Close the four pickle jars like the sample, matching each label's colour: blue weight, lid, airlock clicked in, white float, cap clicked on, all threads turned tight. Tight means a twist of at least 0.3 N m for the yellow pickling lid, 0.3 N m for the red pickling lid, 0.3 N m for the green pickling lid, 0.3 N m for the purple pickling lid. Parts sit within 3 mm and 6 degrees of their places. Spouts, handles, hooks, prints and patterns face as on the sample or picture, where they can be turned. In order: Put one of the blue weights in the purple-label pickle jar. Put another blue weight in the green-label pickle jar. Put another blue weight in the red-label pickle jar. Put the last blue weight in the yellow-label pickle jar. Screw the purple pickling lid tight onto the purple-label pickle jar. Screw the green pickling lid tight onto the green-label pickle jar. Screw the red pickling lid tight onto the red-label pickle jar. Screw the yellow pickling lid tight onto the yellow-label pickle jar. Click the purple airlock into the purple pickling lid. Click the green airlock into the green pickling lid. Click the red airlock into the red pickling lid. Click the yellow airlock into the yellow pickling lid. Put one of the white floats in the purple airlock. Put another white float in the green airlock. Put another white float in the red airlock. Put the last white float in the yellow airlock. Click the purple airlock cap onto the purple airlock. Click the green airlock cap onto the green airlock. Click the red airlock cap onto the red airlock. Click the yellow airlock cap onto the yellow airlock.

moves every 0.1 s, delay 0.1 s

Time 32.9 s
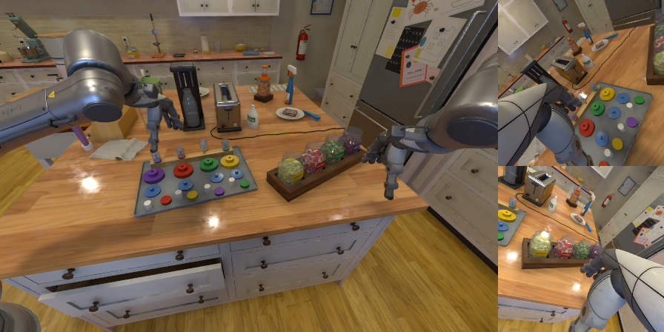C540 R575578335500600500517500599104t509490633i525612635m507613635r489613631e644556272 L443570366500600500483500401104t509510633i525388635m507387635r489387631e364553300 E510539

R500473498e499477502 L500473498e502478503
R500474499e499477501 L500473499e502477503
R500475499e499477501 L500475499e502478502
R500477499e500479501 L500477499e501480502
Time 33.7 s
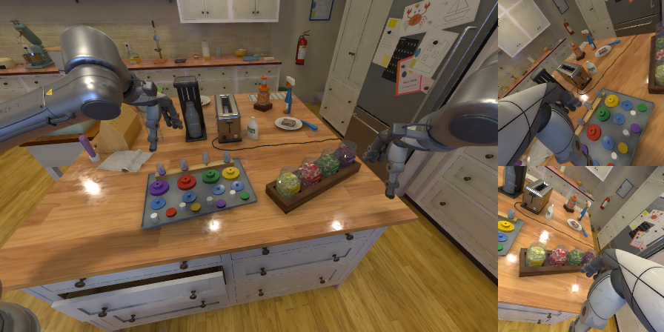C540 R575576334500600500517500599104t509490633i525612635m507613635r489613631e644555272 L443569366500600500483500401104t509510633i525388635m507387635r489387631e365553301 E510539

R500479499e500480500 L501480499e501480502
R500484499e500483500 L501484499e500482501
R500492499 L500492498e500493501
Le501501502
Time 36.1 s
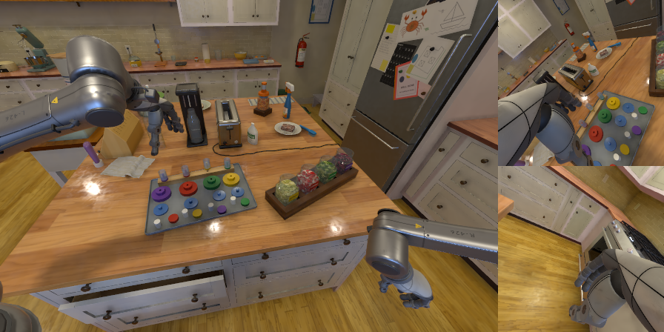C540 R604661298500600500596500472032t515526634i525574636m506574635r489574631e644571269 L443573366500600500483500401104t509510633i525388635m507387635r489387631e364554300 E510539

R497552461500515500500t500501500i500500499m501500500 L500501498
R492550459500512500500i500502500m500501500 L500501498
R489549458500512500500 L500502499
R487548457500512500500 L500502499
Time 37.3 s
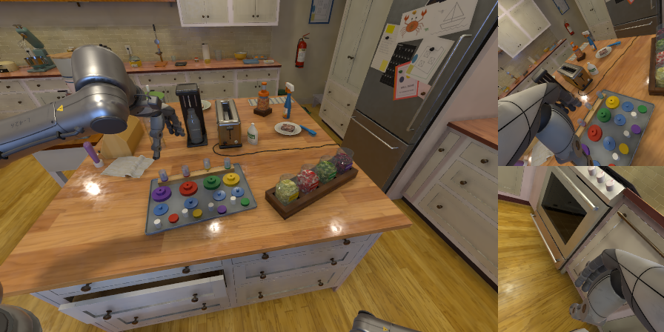C540 R592724248500600500566500425030t515528634i525574635m506574635r489574631e631616247 L443576366500600500483500401104t509510633i525388635m507387635r489387631e364555300 E510539

R486547457500512501500 L500502499
R487548457500512501500 L500503499
R487548457500512500500 L500503499
R487548457500512500500 L500503499
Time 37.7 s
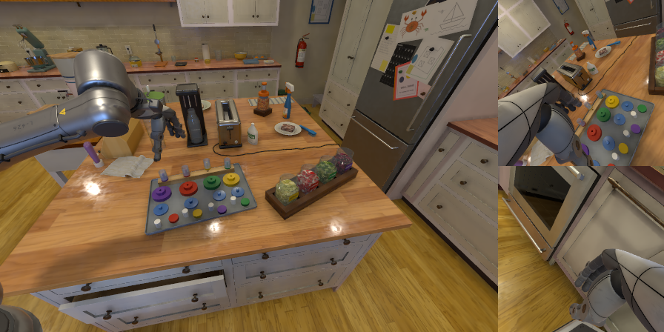C540 R586744231500600500552500415030t515528634i525574635m506574635r489574631e622628237 L443578366500600500483500401104t509510633i525388635m507387635r489387631e364556300 E510539

R487547458500512500500 L500503499
R487547458501512501500 L500504498
R486547458501512501500 L501504498
R487546458500511500500 L501504499
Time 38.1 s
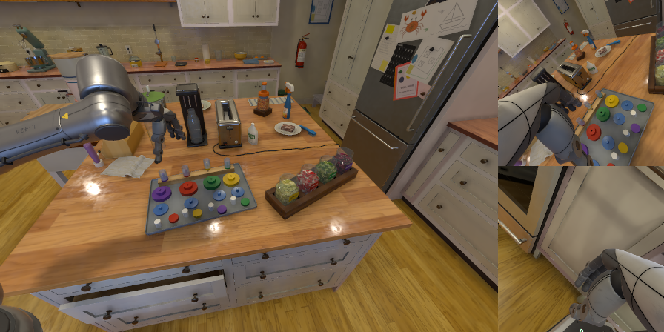C540 R581764214500600500537500407030t515528634i525574635m506574635r489574631e609639227 L443580366500600500483500401104t509510633i525388635m507387635r489387631e364557300 E510539

R488544461500511500500 L500504499
R491536467500509500500 L500504499
R494527474501507500500 L500503499
R497515485 L501502499
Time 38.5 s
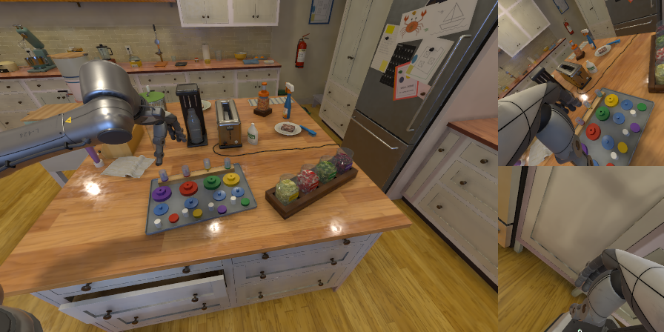C540 R576781199500600500523500403030t515528634i525574635m506574635r489574631e588648221 L443582366500600500483500401104t509510633i525388635m507387635r489387631e364558300 E510539

R500505493
R502500499500500500500
R502500500 L501499498
hold
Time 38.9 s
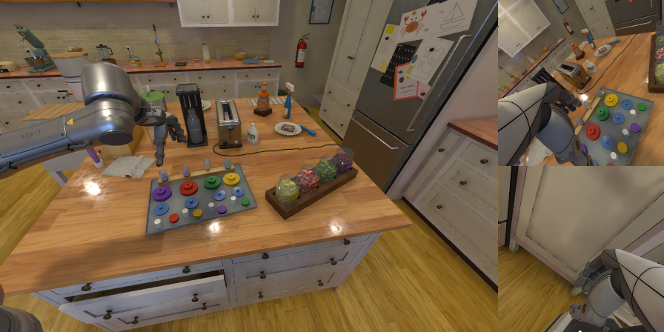C540 R576783196500600500521500402030t515528634i525574635m506574635r489574631e581650220 L443582367500600500483500401104t509510633i525388635m507387635r489387631e364559300 E510539

R500500500
hold
hold
R501500499 L501498498
hold
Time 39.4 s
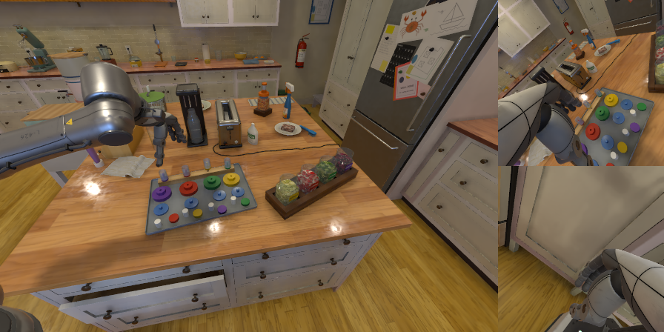C540 R575783197500600500521500402030t515528634i525574635m506574635r489574631e581650220 L443582366500600500483500401104t509510633i525388635m507387635r489387631e364559300 E510539

L501498498
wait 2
L501499498 E509500
E532501
E563502
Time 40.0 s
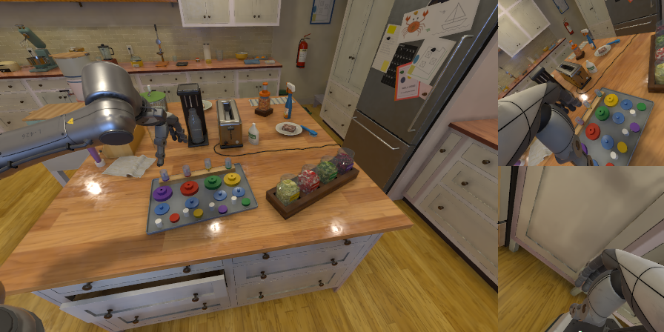C540 R575783195500600500520500402030t515528634i525574635m506574635r489574631e581650219 L445582367500600500482500402104t509510633i525388635m507387635r489387631e365558301 E511539

E586503
E590502
E570502
hold
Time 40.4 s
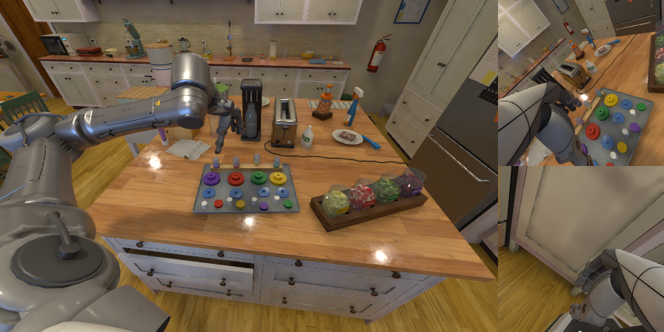C540 R561783173500600500488500401030t515528634i525574635m506574635r489574631e574650194 L492582377500600500452500412104t509510633i525388635m507387635r489387631e395558341 E529540

hold
hold
hold
hold
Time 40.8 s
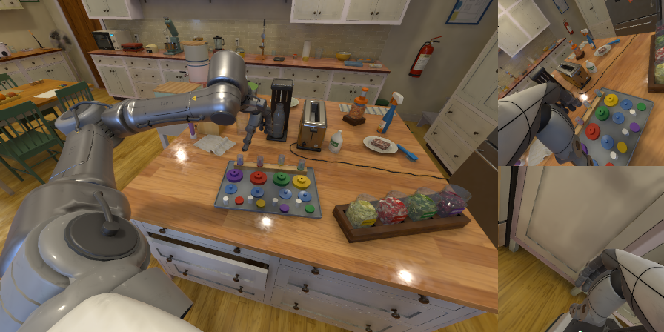C540 R555783168500600500478500402030t515528634i525574635m506574635r489574631e570650187 L507582377500600500443500418104t509510633i525388635m507387635r489387631e407558351 E535540

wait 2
Li499500500m500502500
Li497500500m499521498r499511501
Li494500500m498547484r499545493
Li493500500m500558458r500563468
Lm501542454r501554444
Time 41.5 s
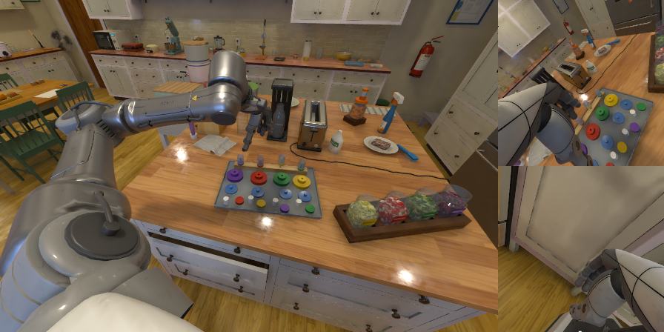C540 R555783168500600500478500403030t515528634i525574635m506574635r489574631e570650187 L507582377500600500443500418088t509510633i520388635m505423627r487417629e407558351 E535540

Li497500500m502518467r502525450
hold
Lm500501493r500500492
Lt500498501i500503501m500500495r500500497
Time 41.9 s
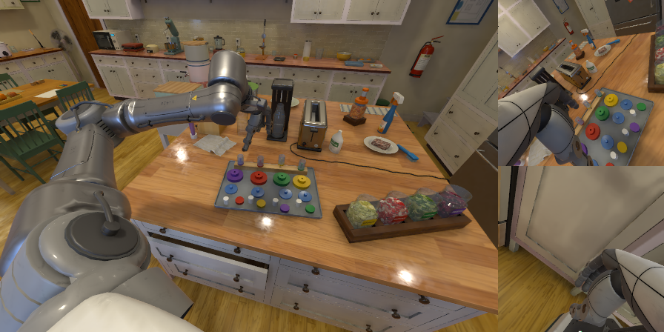C540 R555783168500600500478500403030t515528634i525574635m506574635r489574631e570650187 L507582377500600500443500418073t509510633i516388634m507453585r489457574e407558351 E535540

L511509502500503500500t501494501i500507501
L529526508500506500500t501491501i500510501
L542539512500509500500t502490500i500510500
L547542513501510500500t501493500i500510500
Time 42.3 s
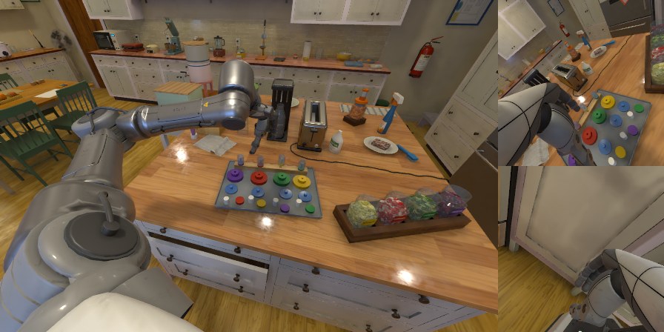C540 R556783168500600500478500403030t515528634i525574635m506574635r489574631e570650187 L514588380500600499439499421063t510504634i516397636m507453581r489457572e412563353 E535540

L547542512501510499500i500510500
L545542512501510499500t501498499i500511500
L545542512501510499500t501494500i500511500
L545542512501510499500t502491500i500511500
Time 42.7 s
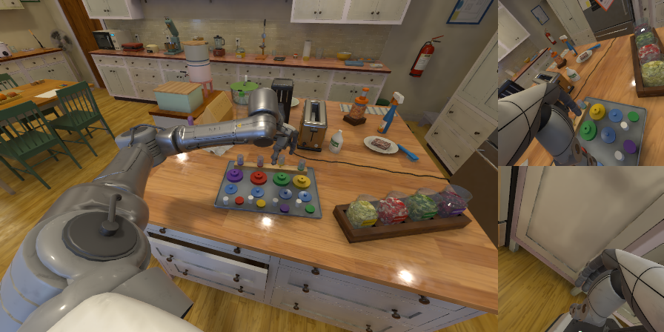C540 R555783168500600500478500403030t515528634i525574635m506574635r489574631e570650187 L532606386499600499428499431050t511497634i516410636m507453581r489457571e426577357 E535540

L545542513501510499500t502490500i500511500
L545541513501510499500t502490500i500511500
L541537512501509499500t502490500i500505500
R500499499 L535533509501508499500t502491500i500506500
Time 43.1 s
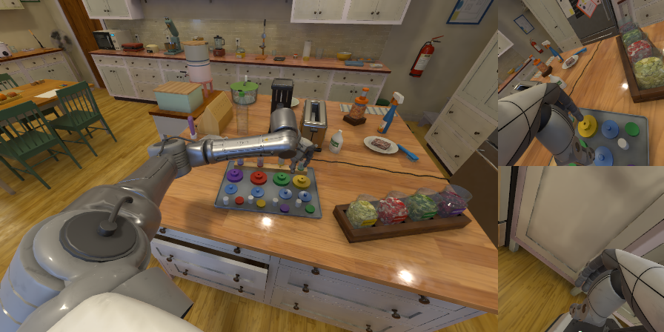C540 R555783168500600500478500402030t515528634i525574635m506574635r489574631e569650187 L550623391499600499419499441031t513485634i517424636m507453581r489457571e442587358 E535540

L527525507502505499500t501492500
L520518505t501491500
L512510503t500501500i500502500
Lt500489498i501514497m500500498r500500498
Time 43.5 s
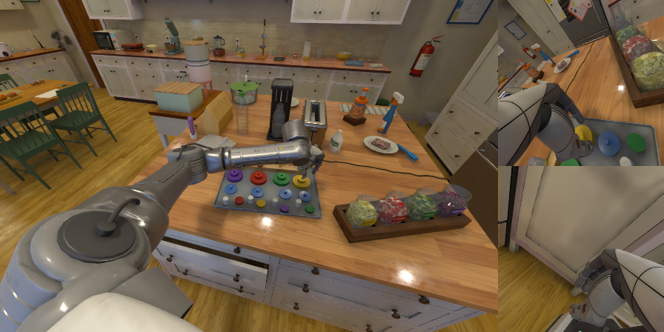C540 R555783167500600500478500402030t515528634i525574635m506574635r489574631e570650186 L561633395500600500416500446018t514475634i517428636m507453580r489457571e454592357 E535540

L500500500t500499500i499501500m500500499r501500500
Lt500496500i499498500m500500501
Lt500500501m500500501r500500501
hold
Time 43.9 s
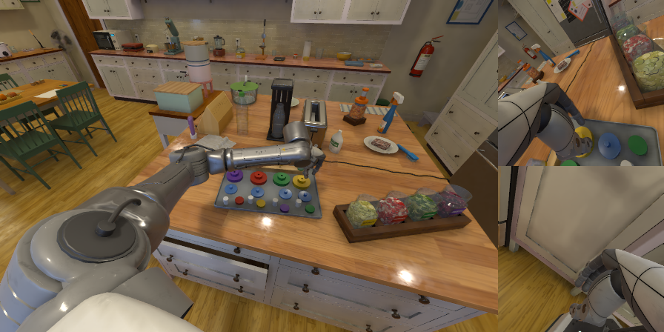C540 R555783167500600500478500403030t515528634i525574635m506574635r489574631e570650186 L562634395500600500416500446014t515472634i516430635m507453580r490457571e455592357 E535540

hold
Lt500499500e505511495
L500498499e510524488
Le515532483
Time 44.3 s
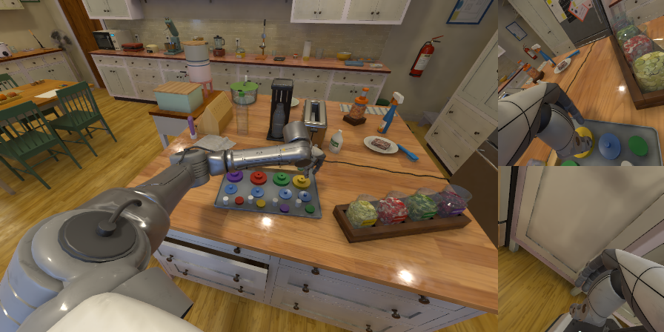C540 R555783167500600500478500402030t515528634i525574635m506574635r489574631e570650186 L562634395500600500416500446013t515470634i516429635m507453580r489457571e456594356 E535540

Le518533481
Le519531481
R500500499 L499499499e515521486
hold
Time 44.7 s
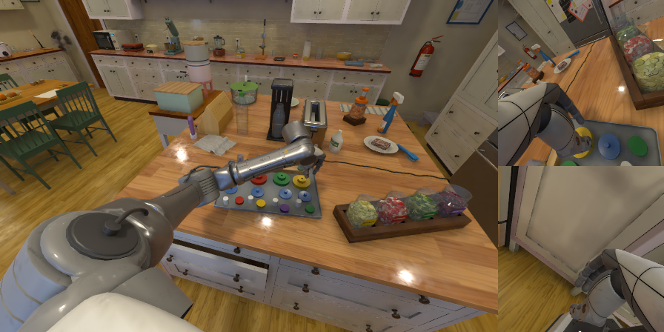C540 R555783167500600500478500402030t515528634i525574635m506574635r489574631e570650186 L562633395500600500416500446013t515470634i516429635m507453580r489457571e462607349 E535540

hold
L499500499
hold
L499501499
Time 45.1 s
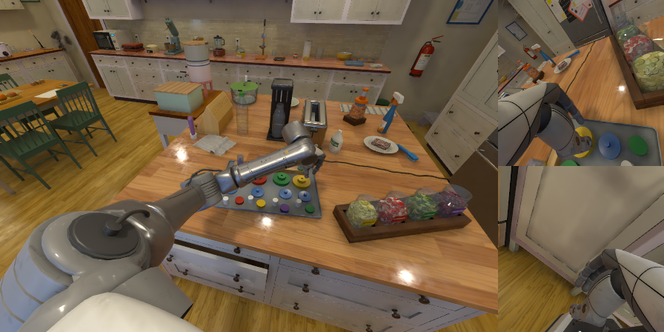C540 R555783167500600500478500403030t515528634i525574635m506574635r489574631e570650186 L562634395500600500416500446013t515470634i516429635m507453580r489457571e463609347 E535540

L500517500
L500536501
L500548501499500500500
L500548502
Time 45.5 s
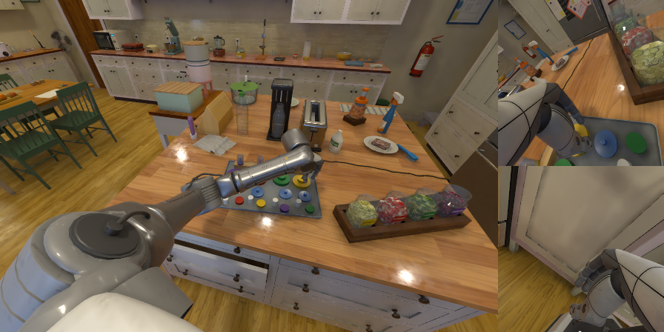C540 R555783168500600500478500403030t515528634i525574635m506574635r489574631e570650186 L562643396500600500416500446013t515470634i516429635m507453580r489457571e463612345 E535540

L500544500
L499537500
L499527499
L499518499
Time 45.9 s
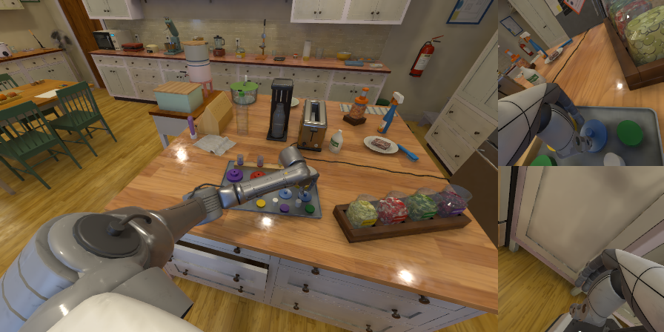C540 R555783167500600500478500402030t515528634i525574635m506574635r489574631e570650186 L562661396500600499416499446013t515470634i516429635m507453580r489457571e464617340 E535540

L499510499
hold
hold
hold
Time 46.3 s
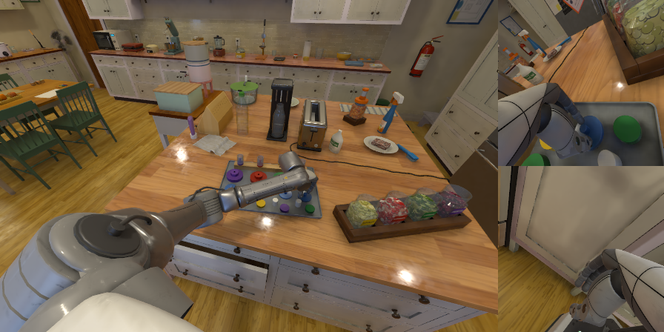C540 R555783167500600500478500403030t515528634i525574635m506574635r489574631e570650186 L562665396500600500416500446013t515470634i516429635m507453580r489457571e465619339 E535540

hold
hold
L499499500
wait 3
Lt500497500i500503500
L499499499t501495500i501505500
Lt501495500
Lt501495500i501505500
Lt501496500i500505500
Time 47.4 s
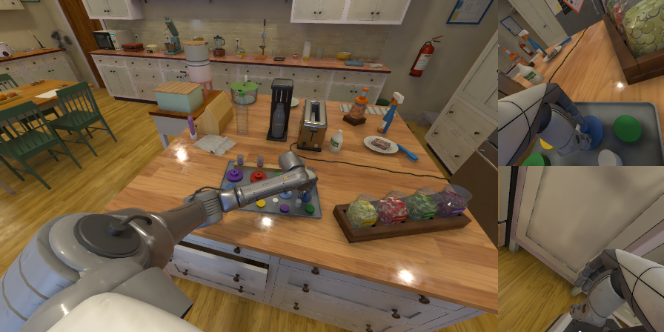C540 R555783167500600500478500403030t515528634i525574635m506574635r489574631e570650186 L562665396500600500416500446007t516466634i517433635m507453580r489457571e464619339 E535540

Lt501496500i500505500
Lt500498499i500503499
Lt500492497i501507497m500500498r500500498
Lt501487495i502512495m500500496r500500497
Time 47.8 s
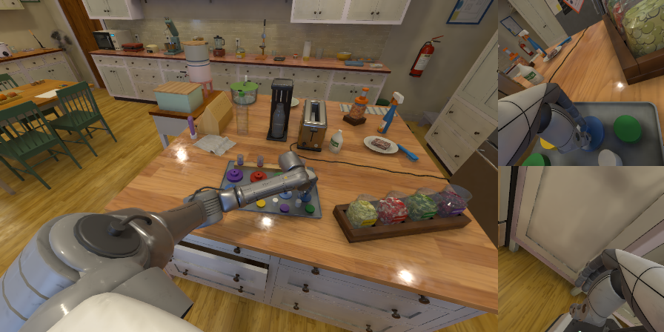C540 R555783167500600500478500403030t515528634i525574635m506574635r489574631e570650186 L562664396500600500416500446004t516464635i517436636m507453580r489457571e464619339 E535540

Lt501485495i502513495r500500497
L499494499t501486496m500500497r500500497
L499485499t501487496m500500497r500500497
L501473499500501500500t501487496m500500497r500500497
